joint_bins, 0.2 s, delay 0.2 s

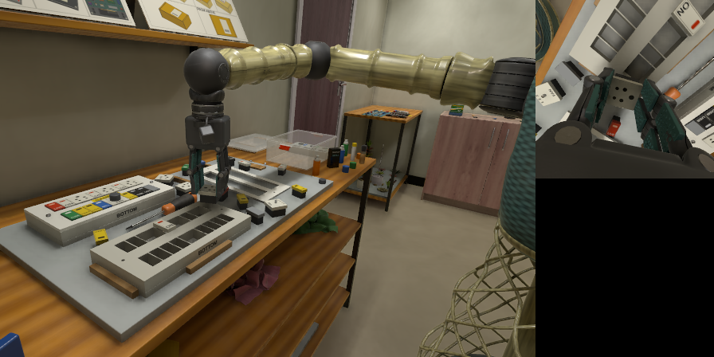R joints 98 49 80 97 95 86 -19, 785 -269 886, -1 0 -100, 92 -40 -1, 41. Torso joints 565. Base. Camera 841 388 1138, -26 -91 -34, -97 25 5

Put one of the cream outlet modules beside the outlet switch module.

127 110 127 105 131 127 144 73 128 128 128 128
